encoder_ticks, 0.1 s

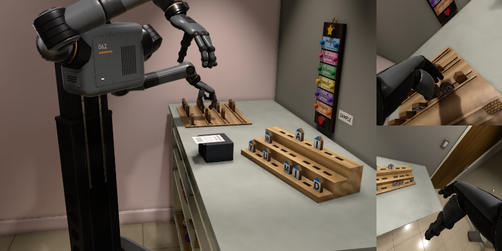R joints 91 54 -52 105 -108 97 -114, 506 -20 1240, 0 0 -100, 100 0 0, 96, tips 17 -13 122, 29 106 123, 6 107 125, -18 107 121. L joints -47 0 58 129 46 -65 -8, 74 608 898, 0 0 -100, -69 -73 0, 21, tips 16 -28 124, 25 -65 125, 6 -65 125, -13 -40 67. Torso joints 712. Base. Camera 1214 -901 1400, -61 73 -30, 77 64 -1
3080,2668,1455,3242,820,3154,749,96,17,-13,122,29,106,123,6,107,125,-18,107,121,1508,2043,2707,3514,2569,1305,1956,21,16,-28,124,25,-65,125,6,-65,125,-13,-40,67,712,0,0,2048

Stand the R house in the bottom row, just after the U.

3080,2668,1455,3242,820,3154,749,96,17,-13,122,29,106,124,6,107,125,-18,107,121,1518,2031,2688,3500,2551,1325,1944,12,16,-33,124,24,-58,124,6,-60,125,-13,-40,66,712,0,0,2048
